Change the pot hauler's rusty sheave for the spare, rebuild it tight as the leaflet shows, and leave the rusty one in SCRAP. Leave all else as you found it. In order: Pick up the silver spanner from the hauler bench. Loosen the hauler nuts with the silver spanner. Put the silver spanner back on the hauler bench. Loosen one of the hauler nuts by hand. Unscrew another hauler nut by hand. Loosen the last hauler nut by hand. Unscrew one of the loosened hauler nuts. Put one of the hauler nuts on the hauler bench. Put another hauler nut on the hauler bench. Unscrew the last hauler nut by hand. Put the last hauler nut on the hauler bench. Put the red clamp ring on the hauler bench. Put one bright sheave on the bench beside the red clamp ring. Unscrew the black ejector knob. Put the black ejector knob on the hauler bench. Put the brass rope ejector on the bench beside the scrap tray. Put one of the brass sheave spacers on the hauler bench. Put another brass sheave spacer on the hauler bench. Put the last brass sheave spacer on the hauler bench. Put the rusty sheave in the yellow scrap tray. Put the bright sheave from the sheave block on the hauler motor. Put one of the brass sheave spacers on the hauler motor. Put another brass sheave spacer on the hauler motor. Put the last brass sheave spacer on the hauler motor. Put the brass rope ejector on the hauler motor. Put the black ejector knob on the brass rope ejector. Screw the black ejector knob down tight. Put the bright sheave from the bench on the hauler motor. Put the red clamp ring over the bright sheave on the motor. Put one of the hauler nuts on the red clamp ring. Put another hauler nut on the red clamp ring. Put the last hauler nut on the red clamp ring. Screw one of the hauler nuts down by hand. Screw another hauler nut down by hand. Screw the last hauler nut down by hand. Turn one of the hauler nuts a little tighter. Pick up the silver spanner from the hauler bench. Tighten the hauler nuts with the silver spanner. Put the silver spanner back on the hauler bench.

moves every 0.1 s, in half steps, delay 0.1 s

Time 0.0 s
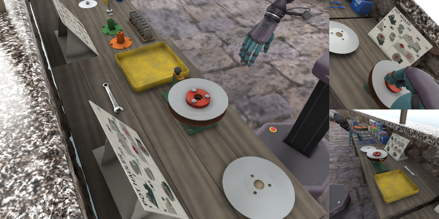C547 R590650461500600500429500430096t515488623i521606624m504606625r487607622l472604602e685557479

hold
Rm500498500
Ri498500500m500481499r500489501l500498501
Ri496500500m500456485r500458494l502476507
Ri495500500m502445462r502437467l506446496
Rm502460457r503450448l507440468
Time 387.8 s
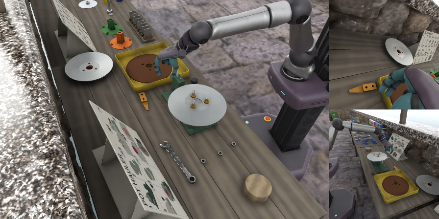C547 R499674465497600496406499534043t515518624i524577625m506577625r490540566l479539560e612614479

R384522555502452502500
R405548547504452499500
R431578534504450499500
R457606522504452499500
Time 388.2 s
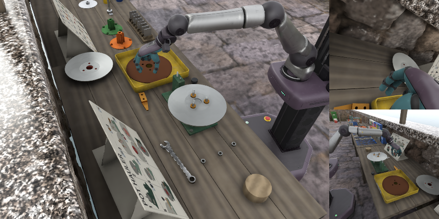C547 R481678473499600498400499510046t515517624i524577625m506577625r490540566l479539560e596625489

R479626510502452500500
R493632505502456500500
R500628502502458500500
R502610502502466500500
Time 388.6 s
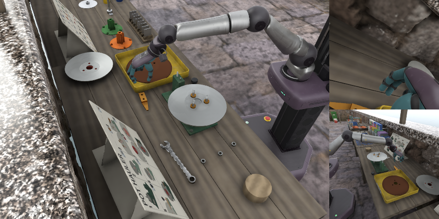C547 R477697475500600499401500484046t515517624i524577625m506577625r490540566l479539560e590631496

R502586500502474500500
R502560502500484500500
hold
hold
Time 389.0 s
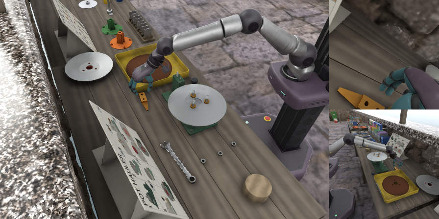C547 R477710475500600501404500471046t515517624i524577625m506577625r490540566l479539560e587635499

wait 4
R502498500
hold
hold
R500516498500498500500
R499534496500496500500
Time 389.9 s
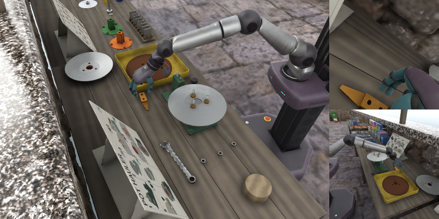C547 R477712475500600500405500470046t515517624i524577625m506577625r490540566l479539560e587636499

R499546496
R500542498
R500528500500498502500
hold
